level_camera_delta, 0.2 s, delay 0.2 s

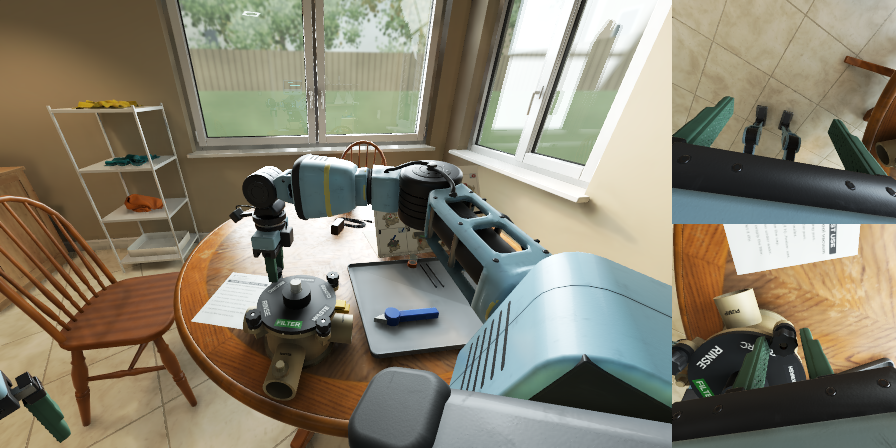R -142 377 497, 0 100 0, 10 0 99, 37. L -350 342 108, 0 100 0, 56 0 83, 110. Base. Head -56 27. Camera 1270, 0 45 89, 100 0 0

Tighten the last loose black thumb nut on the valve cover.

R500500500500403500500 L500500500 B500500500 E500499
